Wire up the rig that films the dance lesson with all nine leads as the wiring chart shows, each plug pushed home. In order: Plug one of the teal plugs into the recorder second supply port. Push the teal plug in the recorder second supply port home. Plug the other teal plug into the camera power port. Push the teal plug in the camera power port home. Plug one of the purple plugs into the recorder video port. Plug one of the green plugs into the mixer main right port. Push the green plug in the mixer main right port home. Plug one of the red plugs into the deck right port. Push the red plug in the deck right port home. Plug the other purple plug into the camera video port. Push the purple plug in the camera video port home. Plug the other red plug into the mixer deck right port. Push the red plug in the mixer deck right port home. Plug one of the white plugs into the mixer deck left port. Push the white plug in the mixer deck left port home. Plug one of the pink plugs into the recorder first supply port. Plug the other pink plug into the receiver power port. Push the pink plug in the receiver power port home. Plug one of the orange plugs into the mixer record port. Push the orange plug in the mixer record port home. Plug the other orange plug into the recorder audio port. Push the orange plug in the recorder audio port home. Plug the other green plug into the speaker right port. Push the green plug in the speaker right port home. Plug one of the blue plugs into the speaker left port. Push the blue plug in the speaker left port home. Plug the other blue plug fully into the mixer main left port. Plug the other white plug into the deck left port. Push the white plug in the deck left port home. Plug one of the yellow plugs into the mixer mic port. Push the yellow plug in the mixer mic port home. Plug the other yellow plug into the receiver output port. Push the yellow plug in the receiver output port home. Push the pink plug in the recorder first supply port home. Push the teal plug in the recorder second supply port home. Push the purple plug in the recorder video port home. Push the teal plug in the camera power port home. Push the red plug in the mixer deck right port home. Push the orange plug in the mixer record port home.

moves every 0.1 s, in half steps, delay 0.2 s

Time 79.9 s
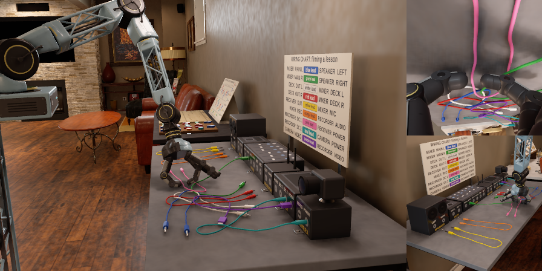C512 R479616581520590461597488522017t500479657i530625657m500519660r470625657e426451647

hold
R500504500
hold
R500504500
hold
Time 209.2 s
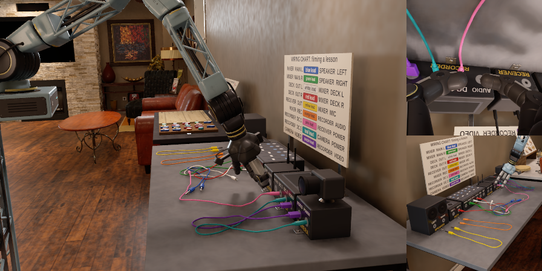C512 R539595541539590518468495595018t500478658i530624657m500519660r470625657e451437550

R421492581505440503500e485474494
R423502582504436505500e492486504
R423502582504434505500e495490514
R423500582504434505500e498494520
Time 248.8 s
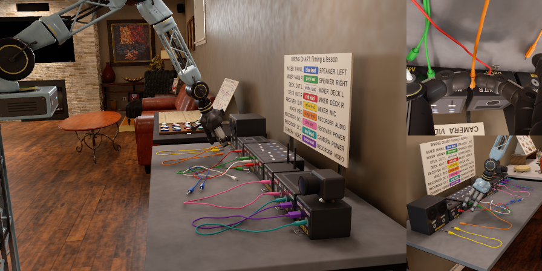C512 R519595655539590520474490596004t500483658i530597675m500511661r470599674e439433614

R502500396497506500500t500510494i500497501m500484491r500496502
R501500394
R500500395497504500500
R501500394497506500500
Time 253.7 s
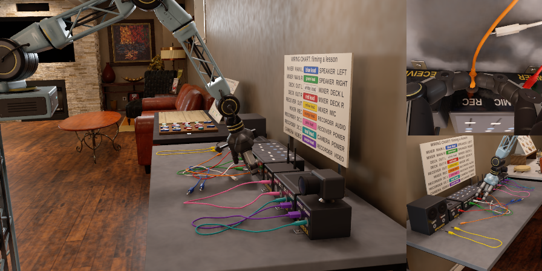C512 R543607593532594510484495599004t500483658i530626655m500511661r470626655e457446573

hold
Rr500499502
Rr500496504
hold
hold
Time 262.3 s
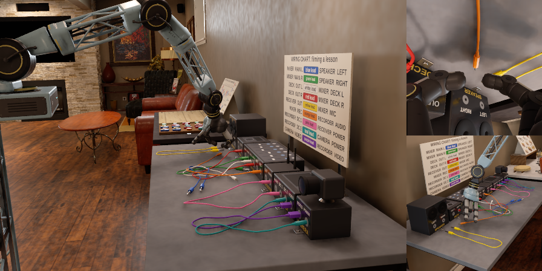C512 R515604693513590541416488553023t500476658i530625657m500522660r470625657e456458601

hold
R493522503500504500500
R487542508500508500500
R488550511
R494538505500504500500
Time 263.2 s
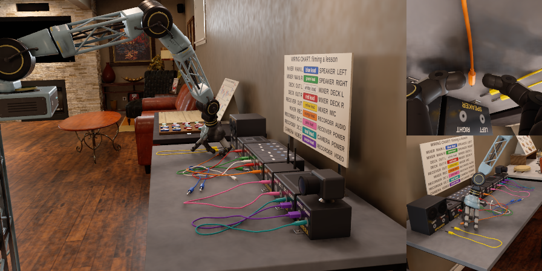C512 R513615694515590541419488557023t500476658i530625657m500522660r470625657e457465606

hold
R497506500t500500502
Rm500498500
R497504500t500504501m500495500
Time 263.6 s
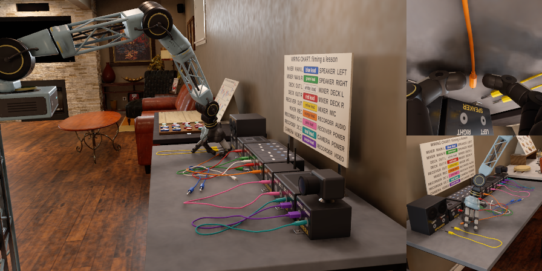C512 R513615694516590541419489557022t500476657i530625657m500522660r470625657e456465606

R497502500
Rt500504501m500495500
Rt500503501m500495500
Rt500503501m500495500
Rt500503501m500495500
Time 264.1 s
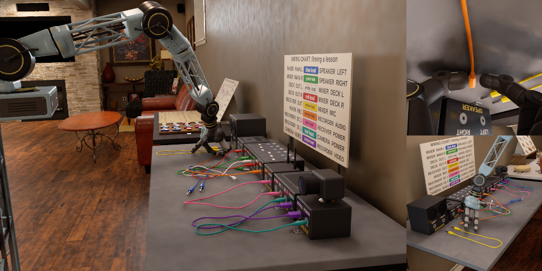C512 R513615694516590541419488557013t500480657i530625657m500517660r470625657e456465606

Rt500503500m500495500
Rt500504500m500495500
Rt500499500m500499500
Rt500502499i500498501m500495497r500498502
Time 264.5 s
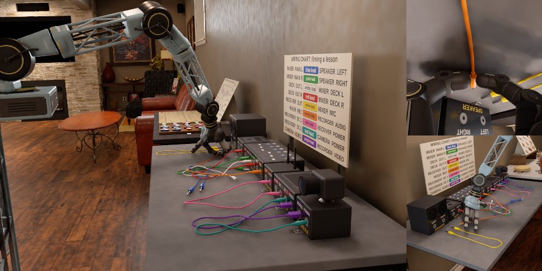C512 R513615694516590541419488557005t500483658i530625657m500512660r470625657e456465606

R499498502t500503498i500497502m500494496r500496504
R500490500i500496503r500495505
R500482500t500504498i500495504m500493496r500497503
R500476500r500498502
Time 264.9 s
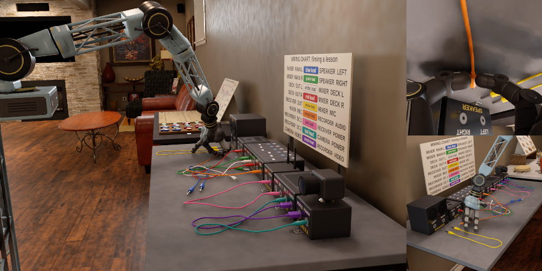C512 R513615694515590541419488557004t500483658i530622659m500511660r470623659e456464606

R500476500t500505498i500494505m500492496r500497502
R500478500t500506497i500494505r500496503
R498486499i500493505m500491495r500496503
Rt500507496i500492505m500490494r500493505
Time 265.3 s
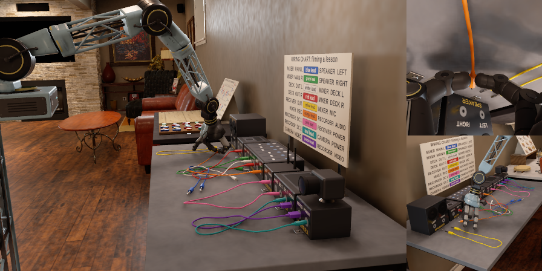C512 R513610694516590541419488557004t500483658i530617663m500511660r470618663e455461605

Ri500493505m500489494r500493505
Rt500508496i500492505m500488494r500493505
R500496500i500493504m500488493r500494504
R500484500
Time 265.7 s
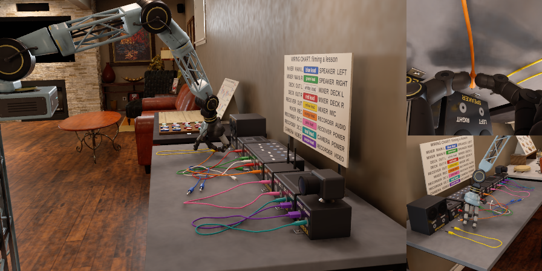C512 R513609694515590541419488557004t500483658i530608669m500511660r470611668e455460605

R500470500t500509495i500495503m500486492r500496502
R494454491t500510494i500495503m500485491r500496502
R485448480i500494503r500495503
R472448463r500494503
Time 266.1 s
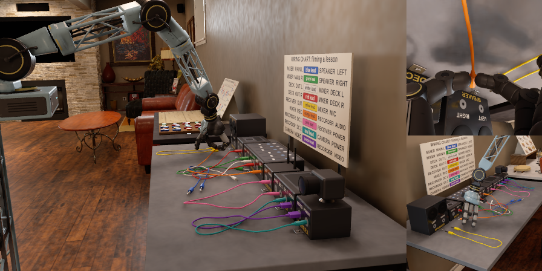C512 R513605694516590541419488557004t500483658i530601673m500511661r470605671e454455604

R461456448i500497501r500494503
R455462439i500498501
R453462438t500512493m500482489r500496502
R452462439t500513492m500481488
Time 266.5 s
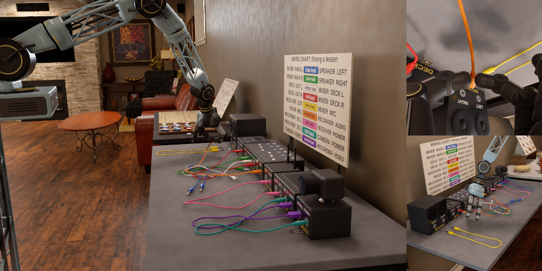C512 R506595685516590541419488557004t500483658i530596676m500511661r470599675e451442596

R454462441i500501499m500480488r500499500
R453464442t500514492i500503498m500479487r500501499
R454464441t500514491i500505498m500479486r500504498
R455462439i500505498m500478486r500505498
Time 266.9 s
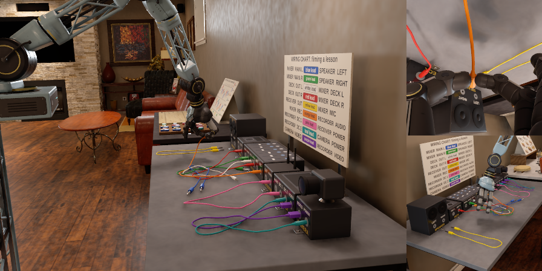C512 R496587673516590541419489557004t500484659i530595676m500511661r470596676e446430587

R456462437t500515490i500504498m500477485r500504498
R463464435m500477484
R472468429499502502500
R488474423t500516489m500476483
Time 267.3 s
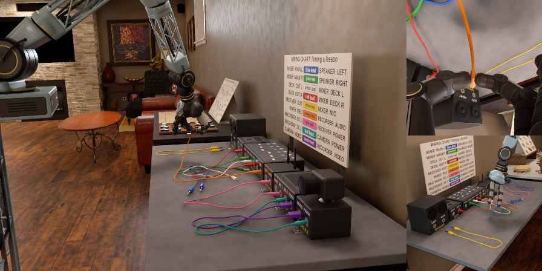C512 R487579659516590541419489557004t500484659i530601673m500511661r470601673e440419576

R500482420500504503500t500517489i500499501m500475482r500499500
R516488418500504503500
R526492418500506500500t500518488i500497502m500474481r500497501
R528494422500506500500t500517489i500496502m500475483r500497502
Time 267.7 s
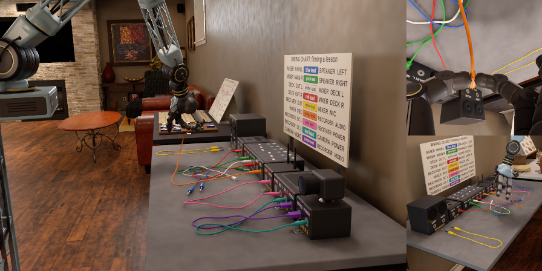C512 R484574643517590541420488559003t500484659i530601673m500511661r470601673e437415561

R528496422500506500500t500514491i500495502m500479486r500494503e493500441
R532496420500506500500t500510493i500495502m500485490r500493503e491500443
R531494421500506500500i500496502r500496502e491502440
R531494421500506500500e489506439
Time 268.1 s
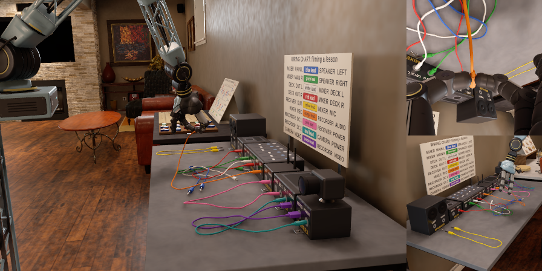C512 R491572626519590540423488562003t500484659i530597675m500511661r470596675e435415548

R531496421498506499500i500499500m500485491e488506440
R531496421498506499500e488508440
R531494421500506500500e487508442
R529496420500506500500e487508445
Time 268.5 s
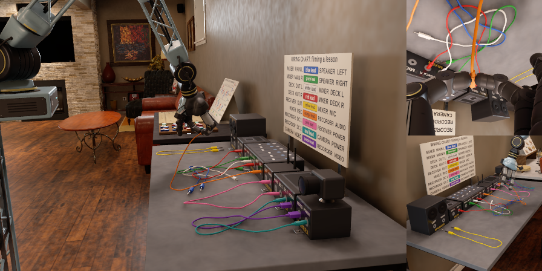C512 R497571610521590538425489566004t500484659i530594677m500511661r470594677e433416535

R531496421500506500500e486510446
R531496421500506500500e485510448
R527494426498506499500e485510452
R518496454e492506470
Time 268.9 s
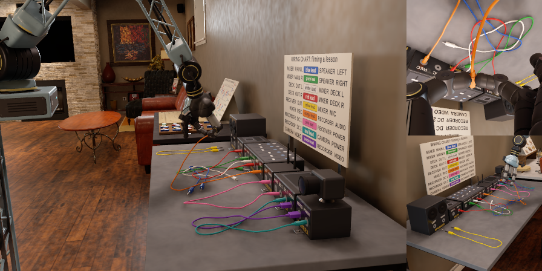C512 R504570593522590538428489569004t500484659i530594676m500511661r470594677e430418523

R507498483500502500500e497502490
Rt500511493i500501500m500483489r500501499e500500503
Rt500510494m500485491
R500500497
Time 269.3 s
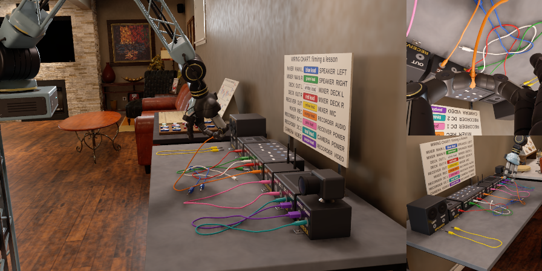C512 R507570585523590537430489570004t500484659i530594676m500511661r470594677e429419519

R508500474500502500500
R519498442500504500500
R522498420500506500500
R523498416498506499500
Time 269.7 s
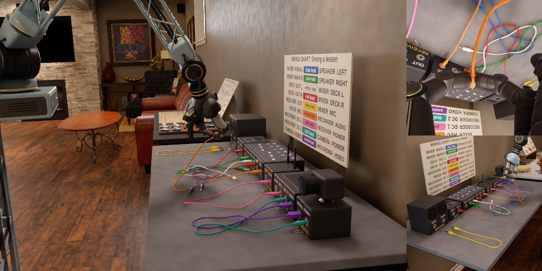C512 R508570582524590536431489571003t500484659i530595676m500511661r470595676e427420515

R520500419498506499500
R520500419500506500500
R517502417500506500500
R515504415500508500500
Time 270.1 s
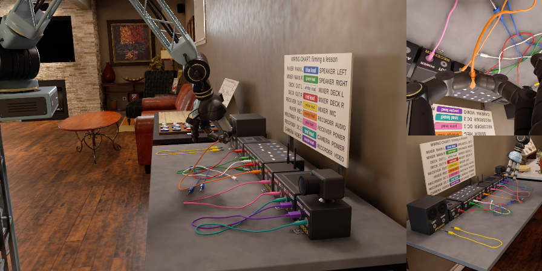C512 R513569564525590535434490574003t500484659i530595676m500511661r470595676e424423505

R514504417498508499500
R514502417498506499500
R514502417498506499500
R516502418498506499500
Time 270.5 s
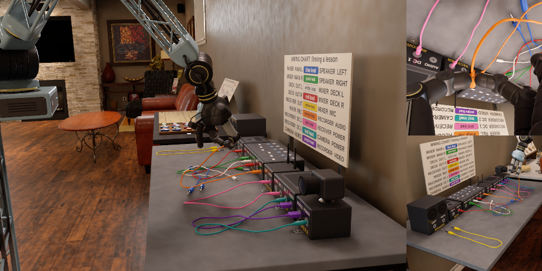C512 R517570546527590534437490577003t500484659i530595676m500511661r470595676e419426496

R516502418500506500500
R516504418500506500500e487520469
R515504415498506499500
R516502418498506499500
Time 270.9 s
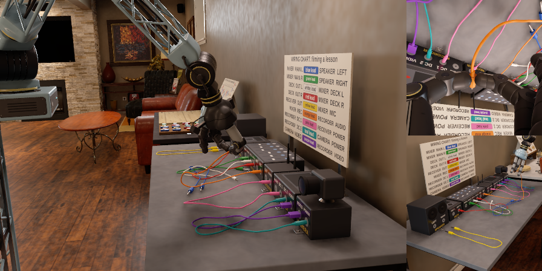C512 R520571529529590532441490580003t500484659i530595676m500511661r470595676e416431488

R514502417498508499500
R516504418500508500500
R519512428498510499500
R522526447498514499500
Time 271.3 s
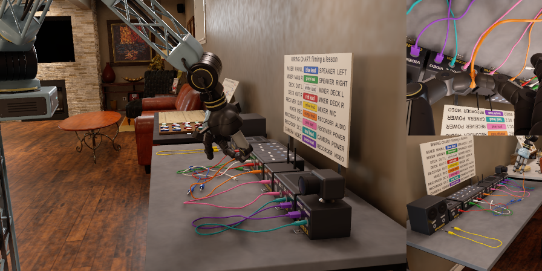C512 R523571511531590530445491583003t500484659i530595676m500511661r470595676e413435482

R521540495498518499500t500511493m500484490
R516554550497520498500t500513491m500481487
R510560587497522498500t500515490m500478485
R504558596496522499500t500517489m500475483
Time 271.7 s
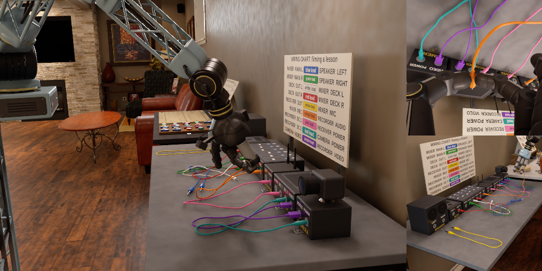C512 R528578504534590527453491588003t500484659i530595676m500511661r470595676e418439484

R500556590496522499500t500518487m500473480
R501554589497522498500t500520486m500470477
R507552583498520499500
R514550574497518500500
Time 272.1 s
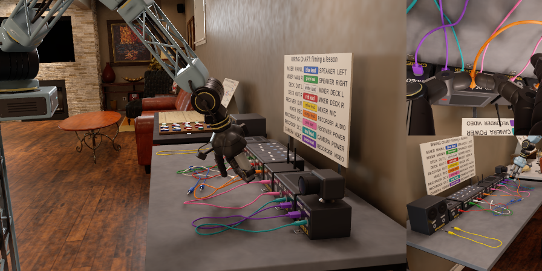C512 R529591523538590519468493595003t500484659i530595676m500511661r470595676e432438501

R522548562497514500500
R527546556498512499500
R525540544498510499500
R521530537498508499500
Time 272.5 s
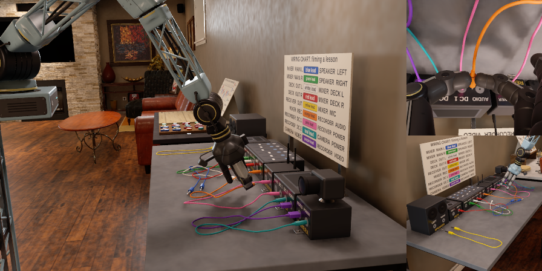C512 R533601537540590514480494598003t500484659i530595676m500511661r470595676e445442518

R513516524
hold
Rt500518487i500498501m500473481r500499501
Rt500515490i500495502m500478486r500495502
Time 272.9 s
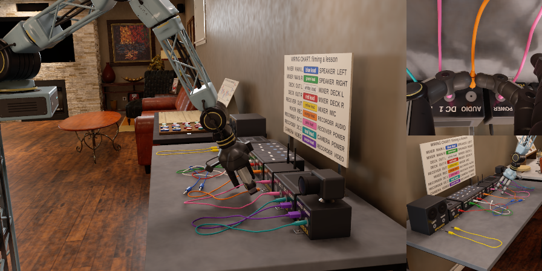C512 R536607544541590511485495599003t500484659i530595676m500511661r470595676e449445526

R499500502t500511492i500494502m500483489r500494503
Ri500517491r500514493
Ri500518491r500518491
Ri500518490r500518490
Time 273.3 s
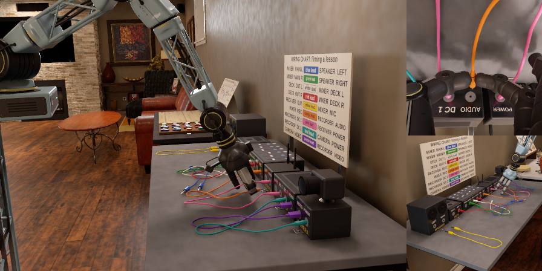C512 R536607544542590511484495599003t500484659i530590678m500511661r470591678e449445526

Ri500517488r500517489
Ri500516488r500516488
Ri500513490r500514490
Ri500508493r500509492
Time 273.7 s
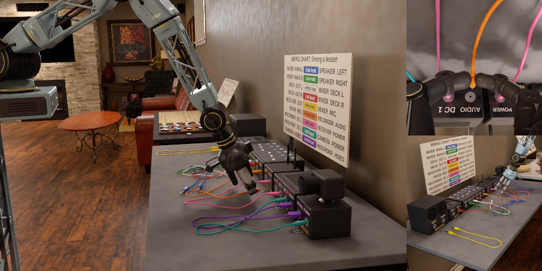C512 R536607544541590511484495599003t500484659i530615665m500511661r470614665e449445526

hold
hold
hold
R523498502499500504500
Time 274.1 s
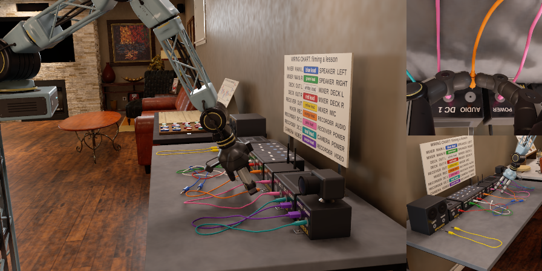C512 R536607544541590511484495599003t500484659i530625656m500511661r470625656e449445526

R547498503499498509500
R550498506499498509500
R538498505
R526498501499500502500
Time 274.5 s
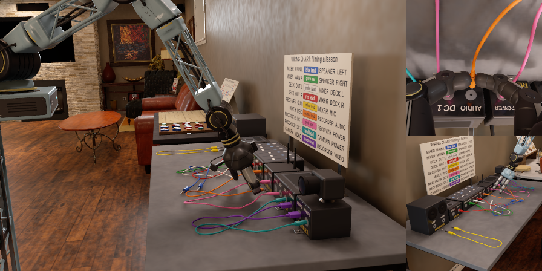C512 R542607544538592511484495599003t500484659i530626655m500511661r470626655e452448529

R519500501
R512500501
hold
hold
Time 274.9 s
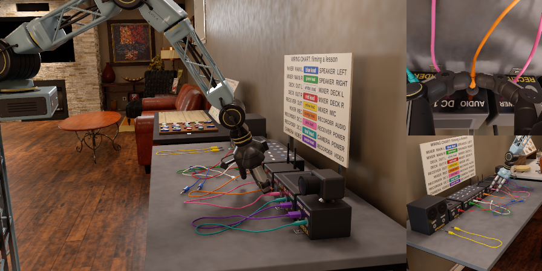C512 R547607545536593511484495599003t500484659i530626655m500511661r470626655e453450531

hold
R504498501
hold
R504500501
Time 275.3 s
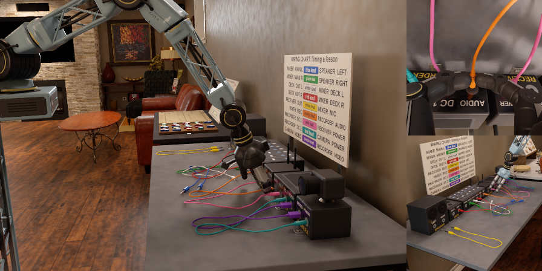C512 R547607545536592511483495598003t500484659i530626655m500511661r470626655e453450531

hold
hold
R506498502e505502511
R510498502500500503500
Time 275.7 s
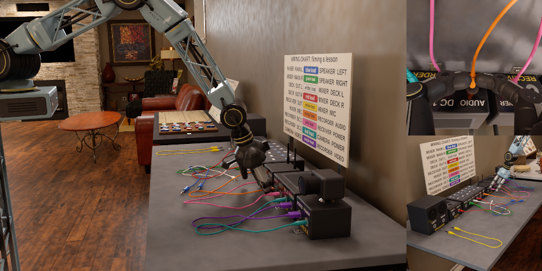C512 R548607545536592511484495599003t500484659i530626655m500511661r470626655e453450531

R514498505499500504500
R512500504498500506500
R509498504
hold
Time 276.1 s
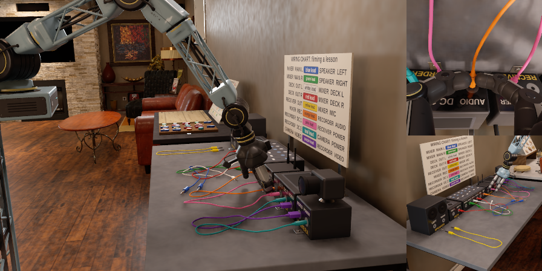C512 R549606545534593511484495599004t500484659i530626655m500511661r470626655e454451534

hold
R506500502
Rt500510493m500484490
R502500501t500505497m500493496
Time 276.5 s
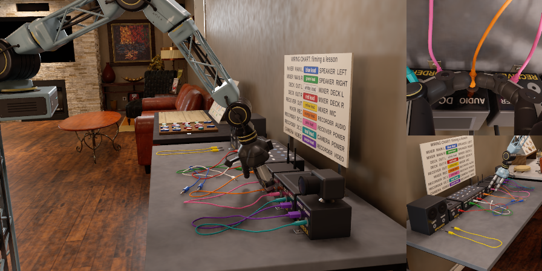C512 R549606545533594510484495599004t500484659i530626655m500511661r470626655e455451534

R499502502t500499500m500499500
Rm500501500
hold
R493500500501498498500t500498500m500502500
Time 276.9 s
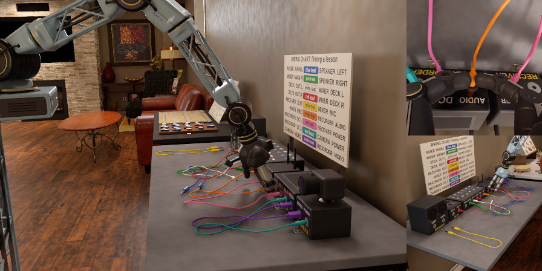C512 R550606546533594510484495599004t500483659i530626655m500511661r470626655e455451534

R484500499502498497500t500497500m500503500
R479502495502498494500t500496500m500504500
R481506496502498494500
R486510500500496493500t500500499i500500501m500503500r500499501
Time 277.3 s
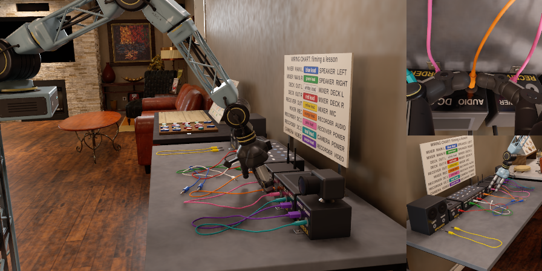C512 R548606545535593511483495598008t500481659i530626655m500513661r470626655e453450531

R489514502501496491500m500501499
R493512503t500502500i500499501m500501499
R497506500502498497500t500502500
hold
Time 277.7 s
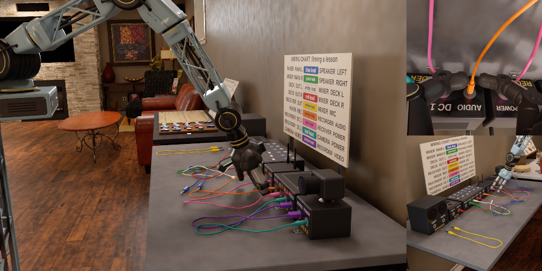C512 R545609545540591513480495598012t500480658i530626656m500516661r470625656e452451527

hold
hold
Rm500499500
Rt500503500m500496500
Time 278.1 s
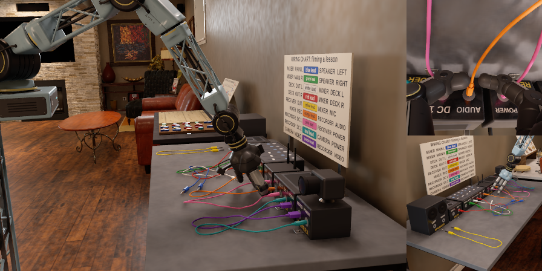C512 R545609545540590513479495598011t500482658i530625656m500516660r470625656e452451526

R501500498t500505500m500495500
Rm500495500
R500500497t500504500m500495500
R500500497t500504500m500495500
R501500498t500504500m500494500
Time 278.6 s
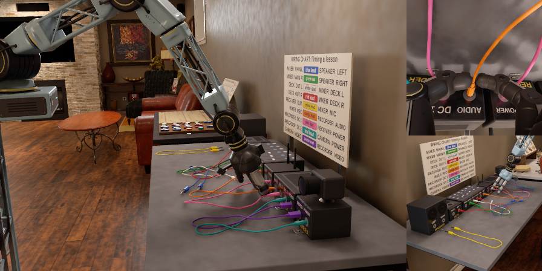C512 R545609545540591514479495598002t500486658i530625656m500512660r470625656e452451526

R507500500t500500499m500494499
R512500501t500506496i500497503m500490494r500498502
R516500501t500512492i500494505m500481487r500495504
R520500502t500517489i500493506m500474481r500493506
